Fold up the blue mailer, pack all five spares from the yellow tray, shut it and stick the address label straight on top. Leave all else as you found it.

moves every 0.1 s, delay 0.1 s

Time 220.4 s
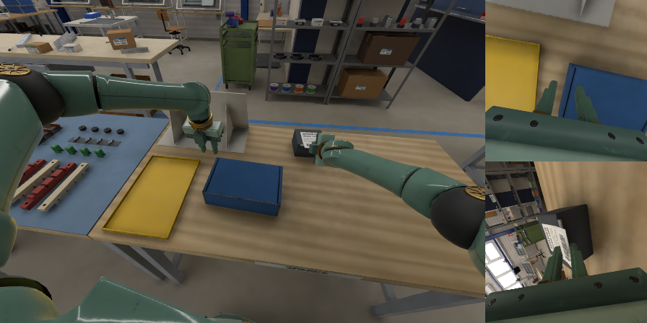C546 R572626391506557582495582443015e585566281 L471612369504599517598500480032e412538320 E517546

R500499499500500500497
hold
R500500500500500500497
hold
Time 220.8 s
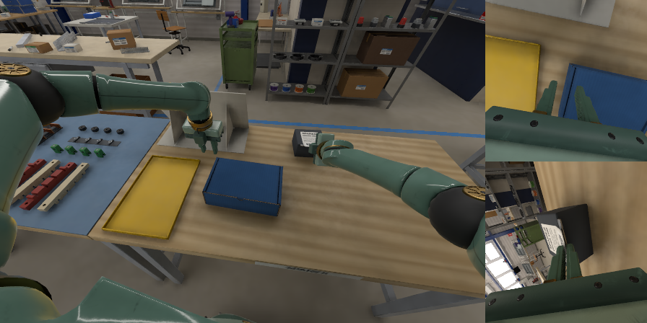C546 R572626391506557582495582443005e585566282 L471612369504599517598500480032e412538320 E517546

hold
hold
R500498500
R501490503498500500504
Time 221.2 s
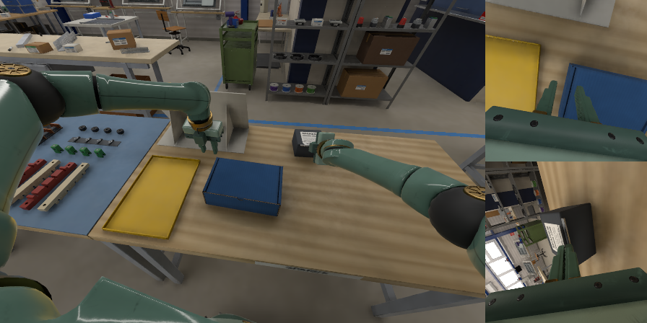C546 R572625392506556583496583445001e585566282 L471612369504599517598500480032e412538320 E517546

R500485504498500500490
R501480506
R500481507e496486505
R500481506e497485504
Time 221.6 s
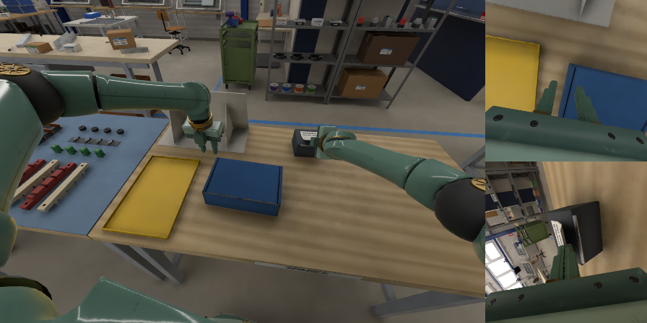C546 R572619394506557582496582443000e585562283 L471612369504599517598500480032e412538320 E517546

R500481506
R500482506
R500481506
R500480506
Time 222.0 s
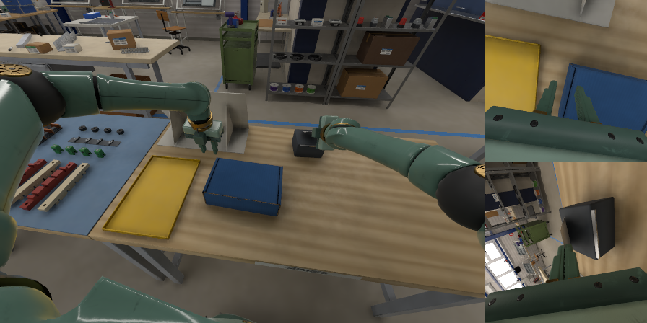C546 R572613397506557582495582443000e583557285 L471612369504599517598500480032e412538320 E517546

R501474505
R501471503
R500480501
R500493499
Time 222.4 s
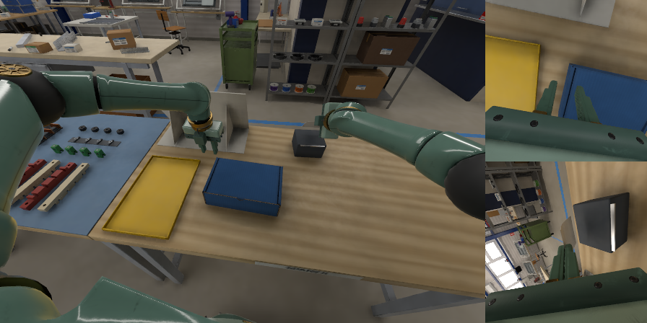C546 R572603399506557582495582443000e584552285 L471612369504599517598500480032e412538320 E517546

hold
hold
R481500487
R463500474500501500500
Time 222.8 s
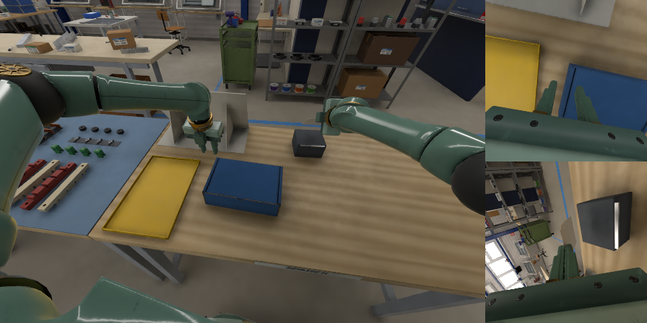C546 R572599399506557582495582443000e584551285 L471612369504599517598500480032e412538320 E517546

R458498469500503500500
R458498469e504496499
R457499470500502500500e499497501
R457500470500502500500e494500503
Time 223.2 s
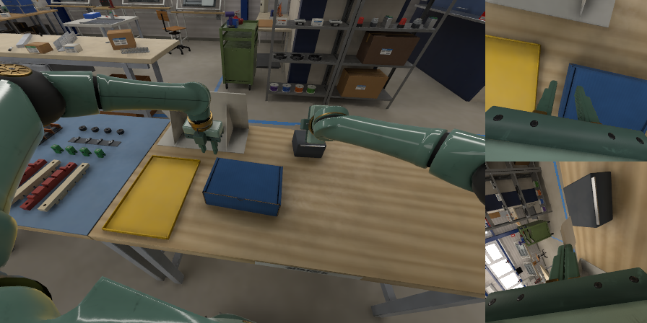C546 R558599389508557582494582443000e589549284 L471612369504599517598500480032e412538320 E517546

R457500469500502500500e490502504
R457500468500502500500e487502505
R457500468500502500500
R457500469500502500500
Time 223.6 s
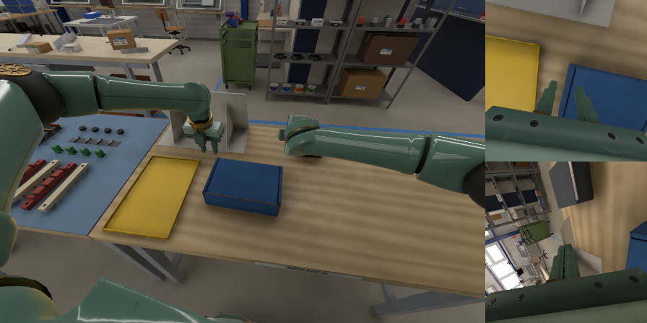C546 R537599374511557581492582443000e586549285 L471612369504599517598500480032e412538320 E517546

R456500470500503500500
R457500469
R457500468500502500500e469504507
R458501469500502500500
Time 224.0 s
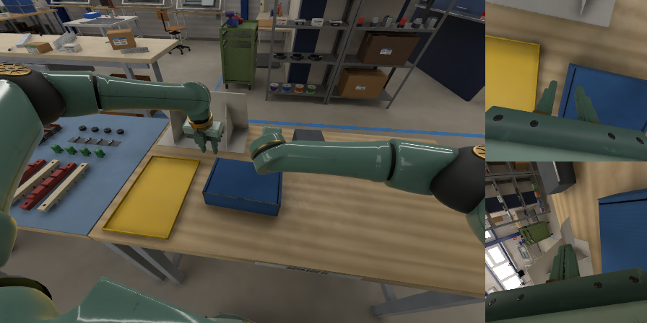C546 R519599360513557581491582444000e576552288 L471612369503599517598500480032e412538320 E517546

R462507472500502500500
R468513477500502500500
R481509487
R494503495
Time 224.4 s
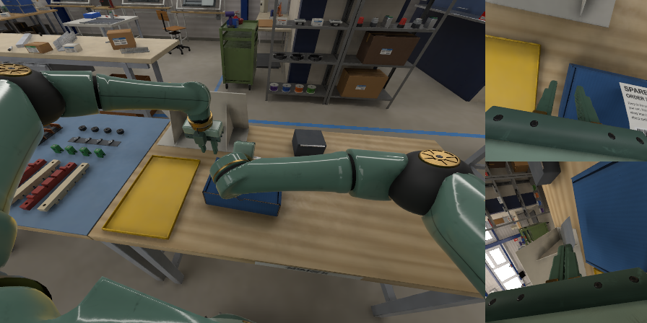C546 R502602349516557581489582444000e563556289 L471612369503599517598500480032e412538320 E517546

hold
hold
R500509497
R499519494
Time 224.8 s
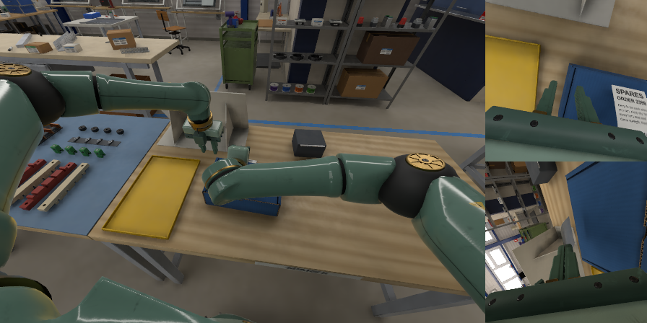C546 R501603347516557581489582444000e561557289 L471612369504599517598500480032e412538320 E517546

R499523493
R499522492
R498521489e497509498
R498520487
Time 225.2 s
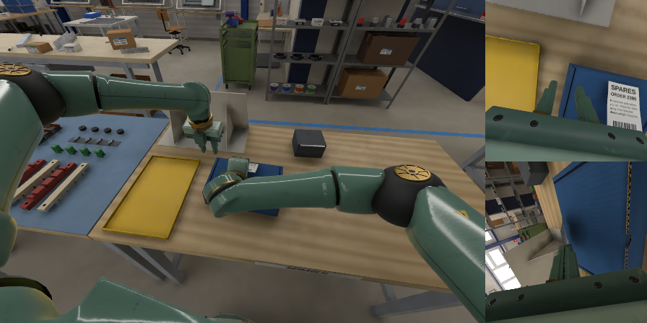C546 R500612345516557581489582444000e560562288 L471612369504599517598500480032e412538320 E517546

R497520488
R498519490
R499512494
hold
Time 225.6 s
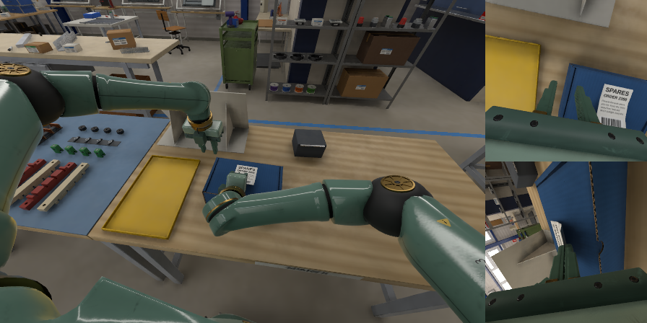C546 R499621340516557581489582444000e558567287 L471612369504599517598500480032e412538320 E517546

R500500499499500500500
R500499499
hold
hold
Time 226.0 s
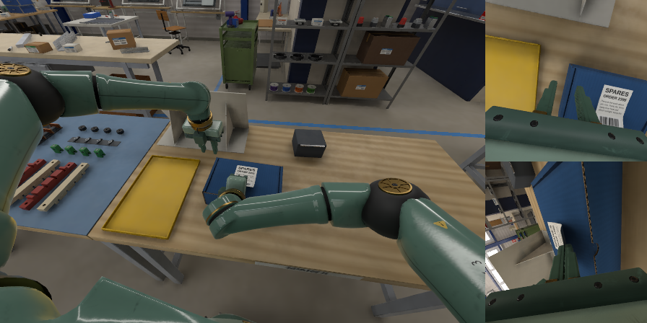C546 R499622339516557580489582444000e558567286 L471612369504599517598500480032e412538319 E517546

hold
R500499498
hold
hold
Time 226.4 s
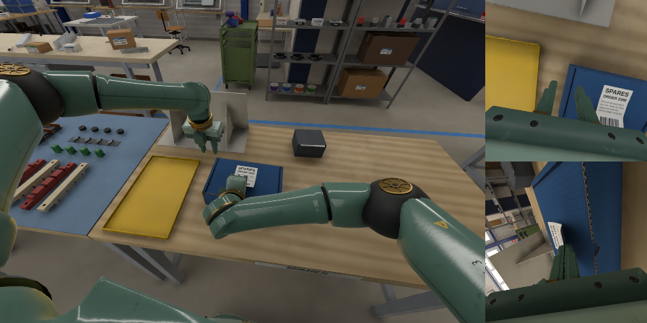C546 R499622339516557580489582444000e558567286 L471612369504599517598500480032e412538319 E517546

hold
L517503496
L534507492
L540509491
L539509492
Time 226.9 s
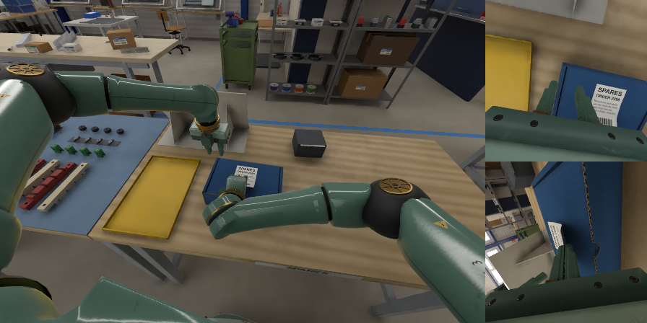C546 R499622339516557580489582444000e558567286 L478614367504599516598500480032e418539322 E517546

L538509492
L538511491e534504506
L537515492
L533518493
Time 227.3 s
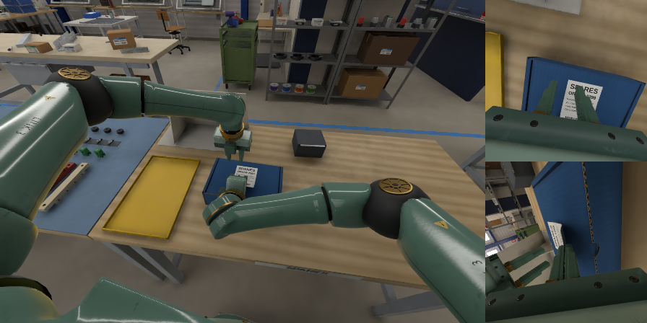C546 R499622339516557580489582444000e558567286 L495618364503599516598500480032e432541325 E517546

L519516495
L505511498501500500500
L500509500
R500500499500500500514 L500507500
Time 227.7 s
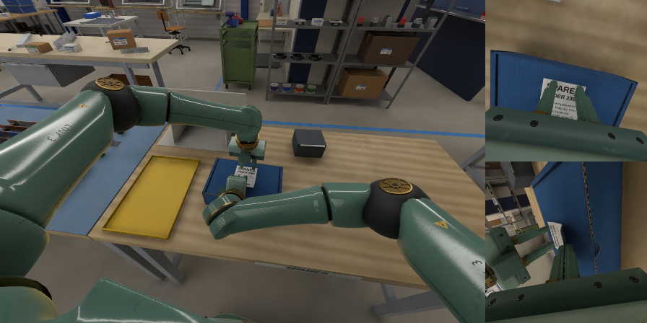C546 R499622339516557580489582444000e558567286 L504625362503599517598500480032e441545325 E517546

R501500499500500500512 L500504499
hold
hold
hold
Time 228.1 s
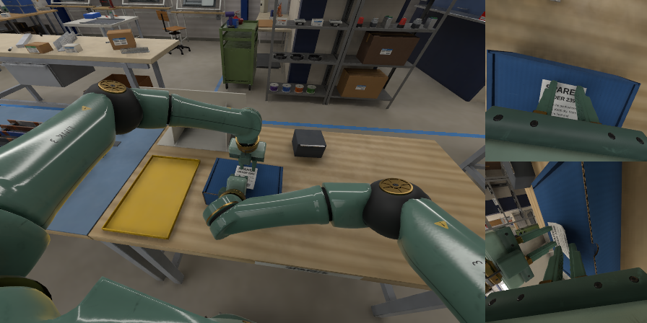C546 R499622339516557580489582444012e559567287 L504627362503598517598500480032e441546325 E517546

hold
R498498492
R496498483
R496498480
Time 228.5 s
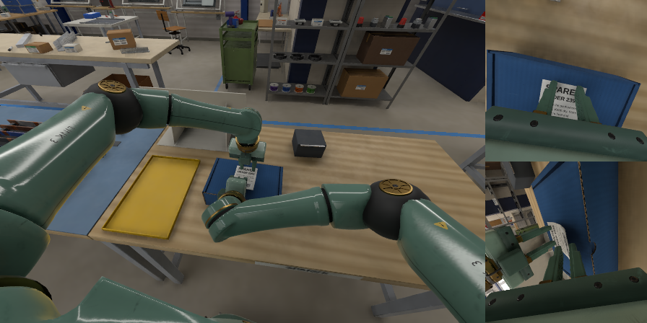C546 R499622336516558580489582444012e559568286 L504626362503598517598500480032e441546325 E517546

R499496480 L499502499
R514486478e517498499 L499497498
R530476477501500500515e533492500 L498491493
R542473481e544488498 L496491480
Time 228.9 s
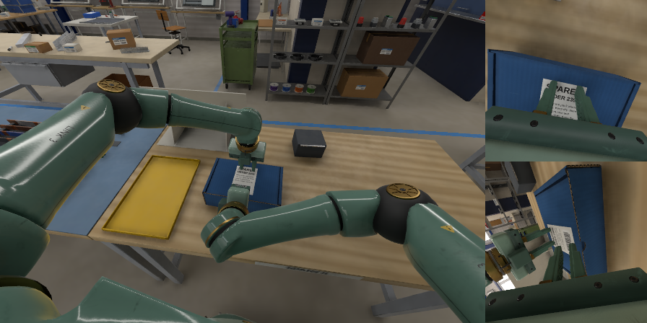C547 R502618327516557580489582444012e562570285 L504626361503598517598500481032e441546325 E517546

R548475487500500499520e548486495 L494497469
R549477492e549482492 L496503477
R551478494500501500517e550481487 L498508491
R552478495e551478483 L500509499
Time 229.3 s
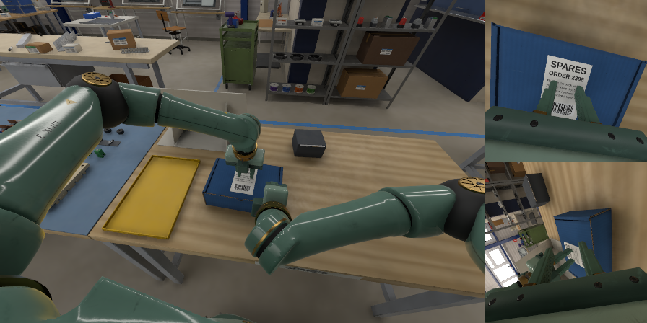C546 R523607321515557581489582444057e583563283 L502626352503598517598500480032e436543325 E517546

R548479495e546477480 L500506499
R529487497 L499496497
R510495500 L498490493
L495491480
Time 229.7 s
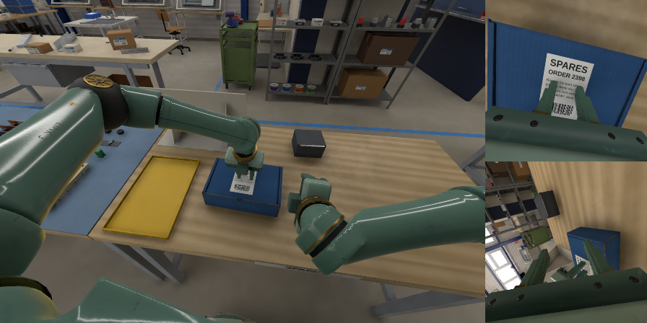C546 R538601320515557581488582444060e600555276 L502627352503598517598500480032e436544325 E517546

R500500500 L493497468
L496504476
L499509490
L500510498
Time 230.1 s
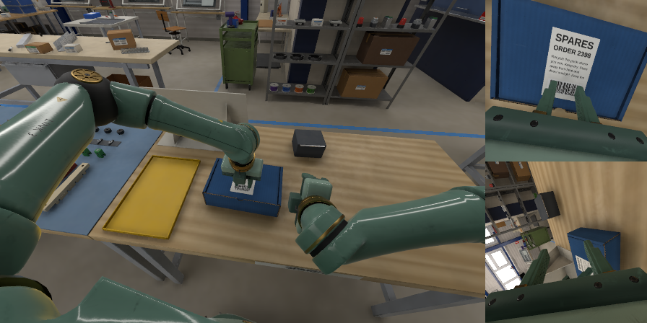C546 R539601320516557580489582444060e601555276 L500626342503598517598500480032e433542325 E517546

L500507500
L499504500
hold
hold
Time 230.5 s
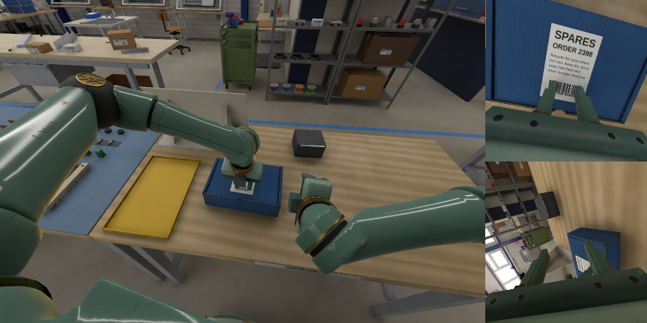C546 R539601320516557580489582444060e601555276 L500628342503598517598500480032e433543325 E517546

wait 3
R500500501
hold
R500499501
hold
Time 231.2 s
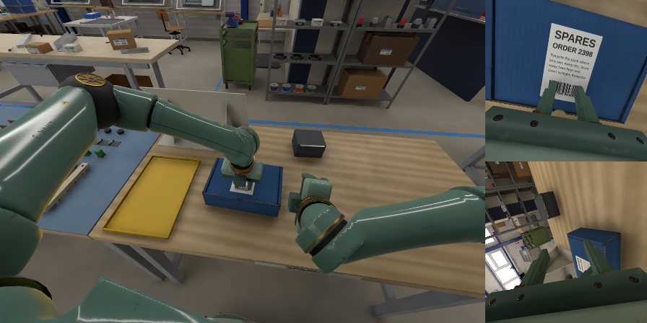C546 R539601320516557580489582444060e601555276 L500627342503598517598500480032e433543325 E517546

hold
L493482501500500500503
L483463501500500500511
L468462502e466473492
